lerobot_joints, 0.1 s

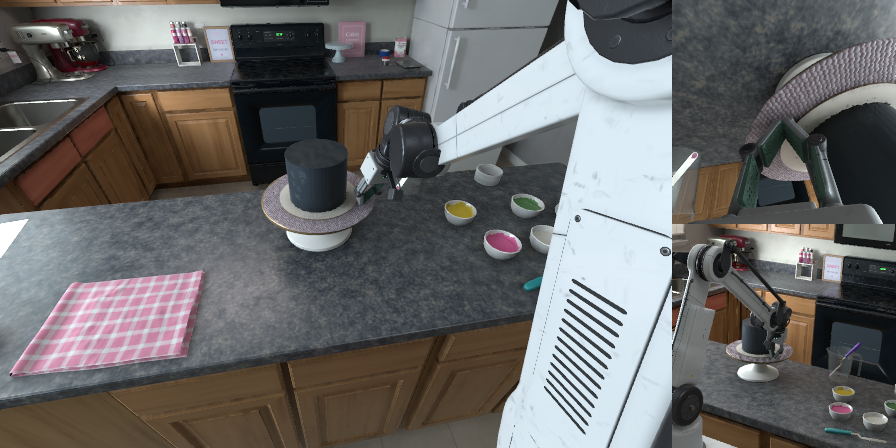R joints 5 21 127 16 72 -20, 697 6 141, 32 23 -92, -24 96 16, 0. Torso joints 342. Base. Camera 63 186 614, 75 -13 -65, -17 -99 0
{"j1.pos": 5.0, "j2.pos": 21.2, "j3.pos": 127.4, "j4.pos": 15.8, "j5.pos": 72.4, "j6.pos": -19.9, "grip.pos": 0, "t1.pos": 342.5, "forward.pos": 0.0, "left.pos": 0.0, "turn_left.pos": 0.0}

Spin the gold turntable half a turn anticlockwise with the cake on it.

{"j1.pos": 7.9, "j2.pos": 28.2, "j3.pos": 124.4, "j4.pos": 21.0, "j5.pos": 75.3, "j6.pos": -24.8, "grip.pos": 0, "t1.pos": 342.3, "forward.pos": 0.1, "left.pos": 0.1, "turn_left.pos": 0.0}
